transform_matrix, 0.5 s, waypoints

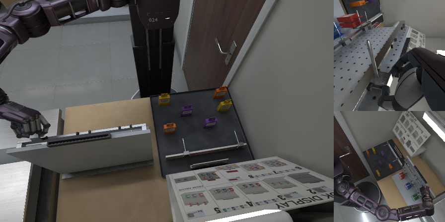R 571 -452 1241, 65 -3 -76, 5 100 1, 11, tips 13 23 91, 14 55 92, 5 38 52, -9 36 47, -19 35 43. Base. Camera 822 -143 1768, -44 13 -89, 21 98 4
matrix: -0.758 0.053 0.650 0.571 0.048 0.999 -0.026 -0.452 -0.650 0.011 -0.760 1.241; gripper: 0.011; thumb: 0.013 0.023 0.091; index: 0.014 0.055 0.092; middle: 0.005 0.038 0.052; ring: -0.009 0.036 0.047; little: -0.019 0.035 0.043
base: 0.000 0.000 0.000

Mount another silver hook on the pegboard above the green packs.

matrix: -0.759 0.052 0.649 0.570 0.047 0.999 -0.026 -0.451 -0.649 0.011 -0.760 1.227; gripper: 0.000; thumb: 0.014 0.028 0.088; index: 0.016 0.048 0.088; little: -0.018 0.034 0.043
